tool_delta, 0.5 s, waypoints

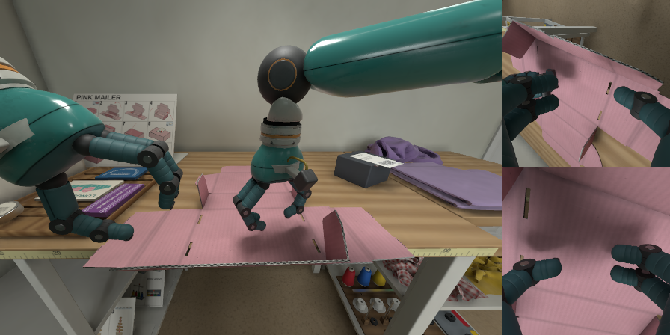R 41 208 251, -1 100 0, -92 -1 -38, 45, tips 0 -32 129, 12 30 131, -12 31 131. L -121 125 162, 57 82 12, -80 58 -15, 54, tips 0 36 139, 12 -34 137, -12 -35 137. Base. Head 0 22. Camera 243, 0 37 93, 100 0 0

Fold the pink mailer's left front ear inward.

R499499542501499500501t500500501i500500500m500500500 L533531535505501500503t500502497i500498500m500498500 B500500500 E501500
